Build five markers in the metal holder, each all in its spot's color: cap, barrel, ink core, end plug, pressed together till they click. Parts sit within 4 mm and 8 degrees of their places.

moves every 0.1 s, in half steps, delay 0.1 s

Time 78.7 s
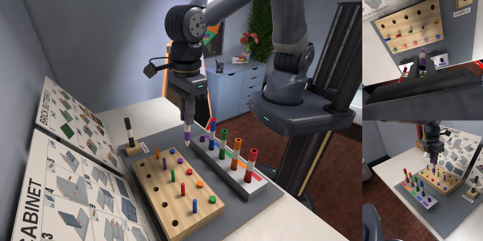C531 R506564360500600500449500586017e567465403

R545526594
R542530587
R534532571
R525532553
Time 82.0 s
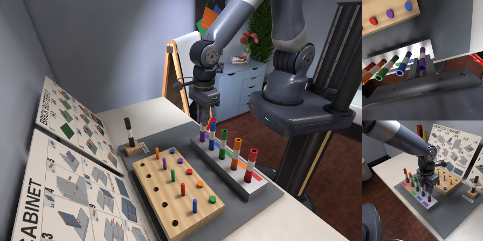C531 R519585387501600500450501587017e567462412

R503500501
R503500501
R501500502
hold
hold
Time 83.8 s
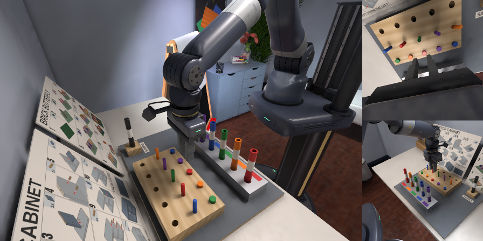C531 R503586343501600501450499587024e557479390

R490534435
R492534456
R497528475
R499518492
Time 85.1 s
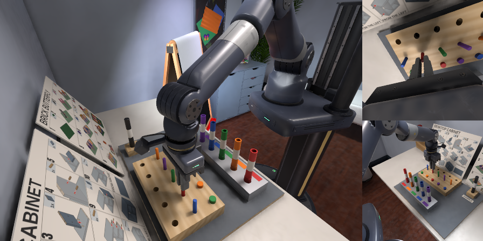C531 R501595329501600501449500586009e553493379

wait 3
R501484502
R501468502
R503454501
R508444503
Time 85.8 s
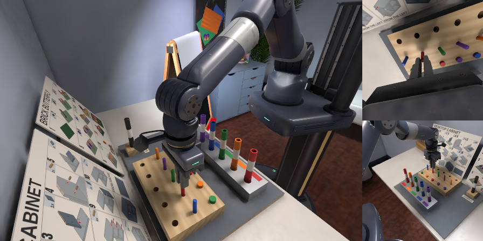C531 R501592329501600501449500586008e553491380

R524434508
R544430513
R562430517
R571434518
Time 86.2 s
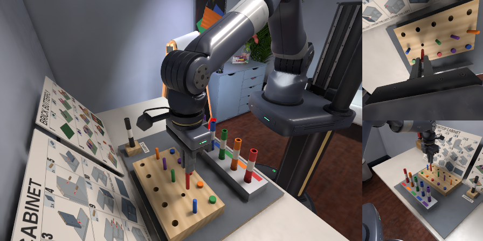C531 R505579330500600501449500586008e559482384

R578440519
R581444520
R583446521
R583452521
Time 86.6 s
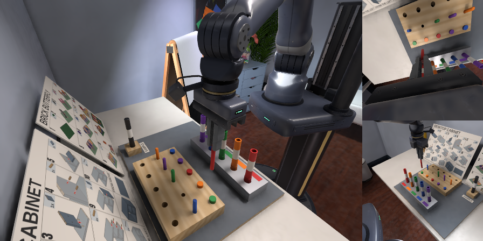C531 R522566334500600501449499586008e572469391

R581460522
R574466521
R562478517
R550492513
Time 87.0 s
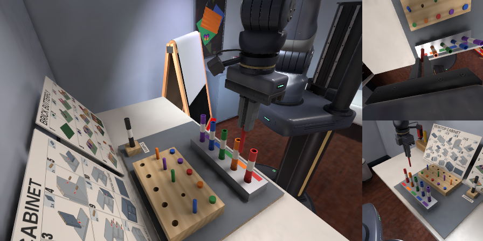C531 R539557339500600501449499586008e584459399

R531502509
R515508505
R505508502
R501504502
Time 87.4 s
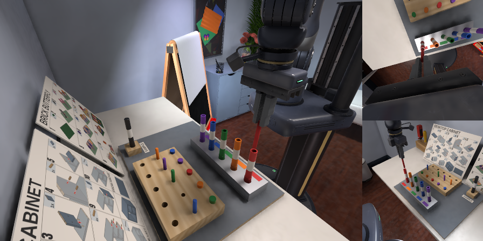C531 R546557340500600501449499586008e588457402

hold
hold
hold
R501504504
R500508504
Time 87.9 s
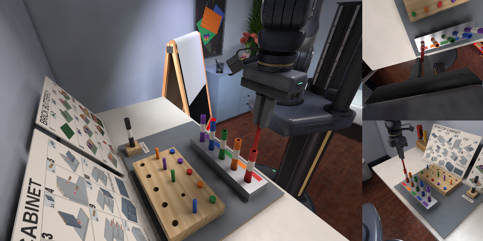C531 R547557340500600501449499586008e588457401

R500514504
R501520504
R501532502
R501544502
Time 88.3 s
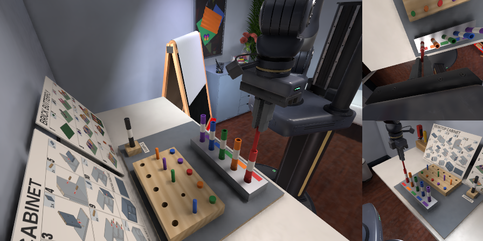C531 R547561341500600501449499586008e587458400

R501552502
R501556502
R501548502
R501534502
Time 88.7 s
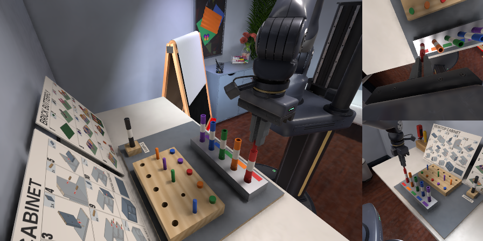C531 R547572341500600501449499586008e584461396

R501516504
hold
hold
hold
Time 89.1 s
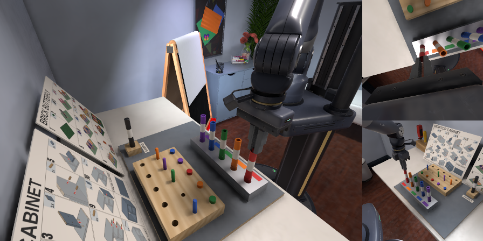C531 R547577341500600501449499586008e582463394

R499498503500502500515
hold
R501498502500500500500
hold
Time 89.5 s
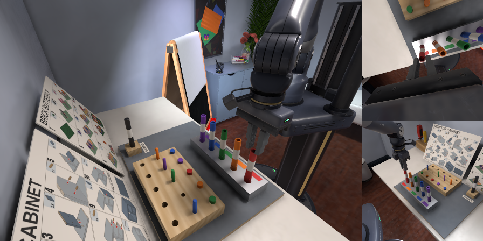C531 R547577341500600501450499587023e582463394

hold
hold
R486498508
R466496513
R440496523
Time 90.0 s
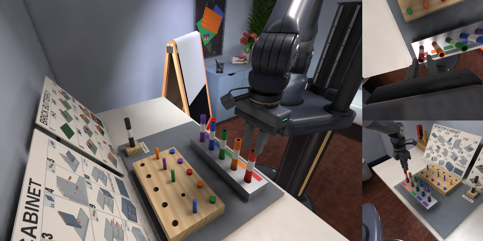C531 R544576342500600501450499586023e582463394

R421496533
R409500537
R403502538
R405506537
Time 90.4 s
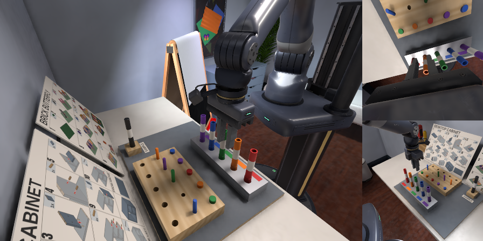C531 R527576348501600501450500587023e574465396

R403510538
R404514539
R406516539
R407520538
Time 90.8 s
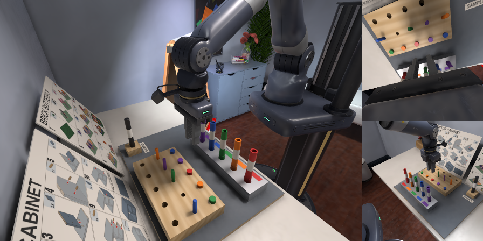C531 R505579355501600501450500586023e562471397

R410528535
R418536532
R427542528
R448544522
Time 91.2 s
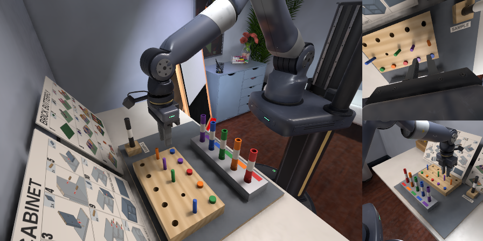C531 R486586362501600501450500587023e549481398

R469542514498500501500
R486532508
R497520503
R501508502
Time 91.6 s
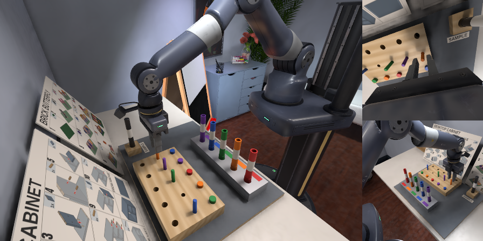C531 R480595365501600500450501586023e542489398

hold
hold
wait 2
R503498501501500502476
hold
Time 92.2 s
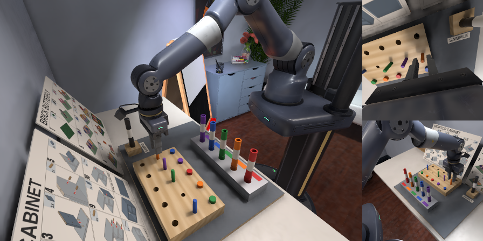C531 R480595365501600500450500586023e542490398

hold
R503498501
hold
hold
hold
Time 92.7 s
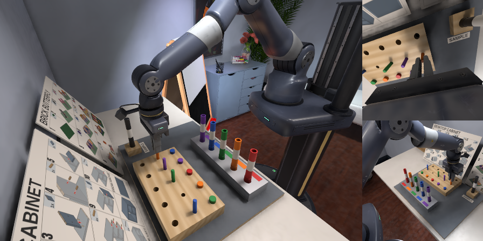C531 R480595364500600501450500586008e542490398

hold
R501484502
R503468501
R503452503
R507444502499500498500
R526440496
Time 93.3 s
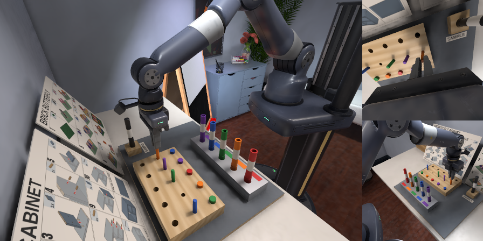C531 R480590364500600501450500586008e544487399

R552440491
R572440487
R579444487
R583446483
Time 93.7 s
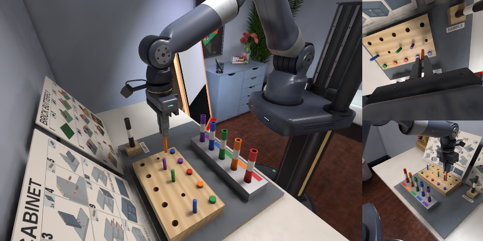C531 R490577362501600500450500587008e553476400

R588450483
R588454483
R588454483
R590456482
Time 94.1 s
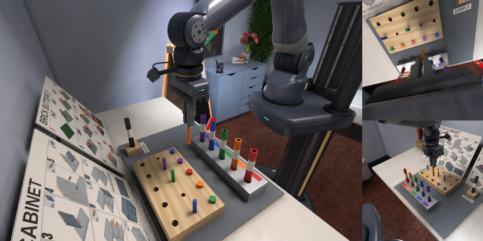C531 R508566358500600500450500587008e567465402

R590462482
R586468484
R580474486
R567484489
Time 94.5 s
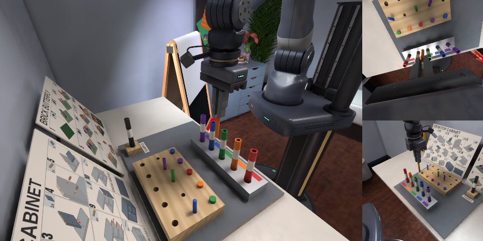C531 R527558354500600501450500587008e581458406

R552494491500500500500
R532504494
R516508498
R504508500
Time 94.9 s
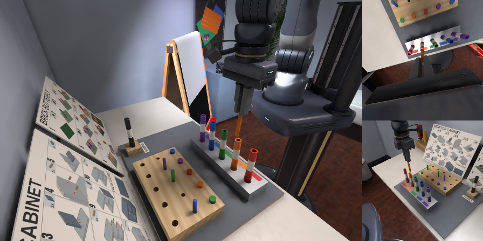C531 R539556352500600501450499586008e587456408

R501506502
hold
hold
hold
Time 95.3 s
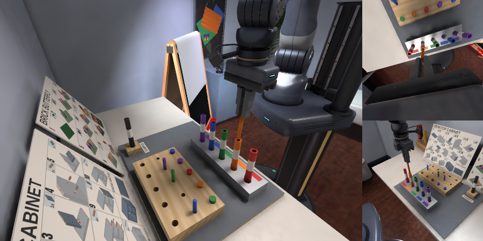C531 R540558352500600501450500587008e587456407

R501502502499500498500
R501508502
R499514503499498498500
R499520503
R501532502500500500500
